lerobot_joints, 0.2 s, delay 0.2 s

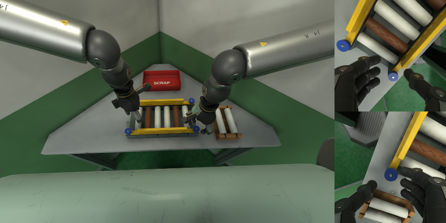R joints 110 36 -113 138 -71 3 160, 355 -147 131, -1 1 -100, 88 48 0, 41, tips 0 -33 145, 23 26 147, 0 26 147, -23 26 147. L joints 124 28 -124 130 -59 12 -141, 400 126 163, 1 0 -100, -85 -52 -1, 42, tips 0 34 145, 23 -26 147, 0 -26 147, -23 -26 147. Torso joints 779. Base. Head -2 59. Camera 123 -3 640, 51 -2 -86, -3 -100 0
{"right_j1.pos": 109.7, "right_j2.pos": 36.1, "right_j3.pos": -112.8, "right_j4.pos": 137.8, "right_j5.pos": -70.6, "right_j6.pos": 2.8, "right_j7.pos": 160.3, "right_grip.pos": 33, "right_thumb_x.pos": 0.0, "right_thumb_y.pos": -33.3, "right_thumb_z.pos": 145.0, "right_index_x.pos": 23.0, "right_index_y.pos": 25.8, "right_index_z.pos": 146.5, "right_middle_x.pos": 0.0, "right_middle_y.pos": 25.8, "right_middle_z.pos": 146.5, "right_ring_x.pos": -23.0, "right_ring_y.pos": 25.8, "right_ring_z.pos": 146.5, "left_j1.pos": 124.1, "left_j2.pos": 27.7, "left_j3.pos": -123.7, "left_j4.pos": 130.4, "left_j5.pos": -58.8, "left_j6.pos": 11.9, "left_j7.pos": -141.3, "left_grip.pos": 33, "left_thumb_x.pos": 0.0, "left_thumb_y.pos": 33.8, "left_thumb_z.pos": 145.3, "left_index_x.pos": 23.0, "left_index_y.pos": -25.7, "left_index_z.pos": 146.9, "left_middle_x.pos": 0.0, "left_middle_y.pos": -25.7, "left_middle_z.pos": 146.9, "left_ring_x.pos": -23.0, "left_ring_y.pos": -25.7, "left_ring_z.pos": 146.9, "t1.pos": 778.9, "forward.pos": 0.0, "left.pos": 0.0, "turn_left.pos": 0.0, "pan.pos": -2.0, "tilt.pos": 58.8}

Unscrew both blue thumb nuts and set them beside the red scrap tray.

{"right_j1.pos": 109.6, "right_j2.pos": 36.0, "right_j3.pos": -112.9, "right_j4.pos": 137.7, "right_j5.pos": -70.6, "right_j6.pos": 2.7, "right_j7.pos": 160.2, "right_grip.pos": 27, "right_thumb_x.pos": 0.0, "right_thumb_y.pos": -25.5, "right_thumb_z.pos": 144.0, "right_index_x.pos": 23.0, "right_index_y.pos": 22.9, "right_index_z.pos": 146.0, "right_middle_x.pos": 0.0, "right_middle_y.pos": 22.9, "right_middle_z.pos": 146.0, "right_ring_x.pos": -23.0, "right_ring_y.pos": 22.9, "right_ring_z.pos": 146.0, "left_j1.pos": 124.1, "left_j2.pos": 33.2, "left_j3.pos": -127.6, "left_j4.pos": 137.3, "left_j5.pos": -58.0, "left_j6.pos": 6.8, "left_j7.pos": -153.4, "left_grip.pos": 27, "left_thumb_x.pos": 0.0, "left_thumb_y.pos": 27.0, "left_thumb_z.pos": 144.8, "left_index_x.pos": 23.0, "left_index_y.pos": -24.4, "left_index_z.pos": 146.9, "left_middle_x.pos": 0.0, "left_middle_y.pos": -24.4, "left_middle_z.pos": 146.9, "left_ring_x.pos": -23.0, "left_ring_y.pos": -24.4, "left_ring_z.pos": 146.9, "t1.pos": 779.7, "forward.pos": -0.1, "left.pos": 0.1, "turn_left.pos": 0.0, "pan.pos": -2.1, "tilt.pos": 58.8}
